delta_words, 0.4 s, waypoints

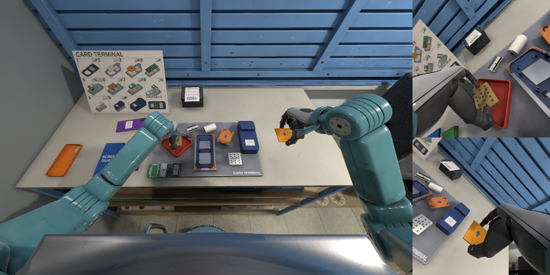R 265 402 303, 0 100 1, -1 -1 100, 34, tips 15 13 124, 15 80 126, 7 43 68. L -134 542 373, 1 100 -8, 12 -8 -99, 33, tips 16 -13 110, 17 -77 108, 6 -45 64. Base. Head 0 54. Camera 599, 0 81 58, 100 0 0

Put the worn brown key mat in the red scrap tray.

R close 14t500504500i500496500m500500500 L left 1 down 18 away 2 close 15t500493499i501505498m500500500 B500500500
